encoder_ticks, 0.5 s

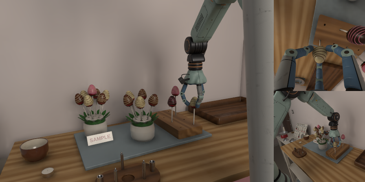R joints 11 25 98 2 49 1, 489 -101 152, 0 -1 -100, 98 -22 0, 39, tips 0 -27 146, 25 14 146, -24 14 146. Torso joints 280. Base. Camera -235 445 415, 91 -35 -22, -37 -93 -5
2177,2337,3159,2066,2610,2054,39,0,-27,146,25,14,146,-24,14,146,280,0,0,2048

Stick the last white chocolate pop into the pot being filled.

2178,2325,3154,2065,2626,2054,22,0,-21,145,17,10,144,-16,9,144,280,0,0,2048
